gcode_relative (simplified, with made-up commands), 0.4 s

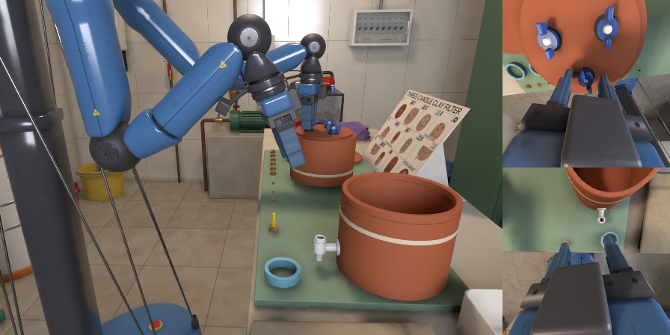R 426 -301 1027, 34 -7 -94, -9 -100 4, 62. L 616 91 996, 0 1 -100, -60 -80 -1, 48. Base. Camera 216 -897 1223, 20 92 -33, 98 -22 -1

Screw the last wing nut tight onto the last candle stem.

T2 G91 G1 X-0.2 Y-0.4 Z0.1 A-0.2 B0.0 C47.3 S48.1
